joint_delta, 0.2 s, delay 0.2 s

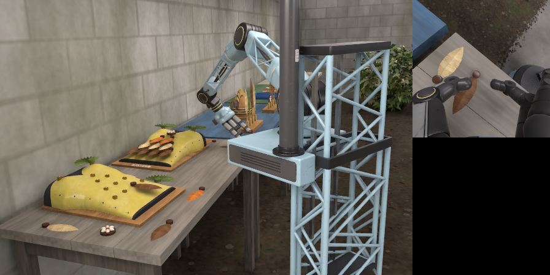R joints 24 61 16 72 131 -71 32, 765 -344 872, -33 -46 -82, -91 38 15, 36, tips 0 -31 158, 30 124 157, 0 28 160, -30 125 157. Torso joints 531. Base. Camera -791 1042 1399, 77 -58 -25, -61 -79 -4

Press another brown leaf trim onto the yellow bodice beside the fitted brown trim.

R511539491489483530505501t500500500i500500500m500500499r500500500 B500500500
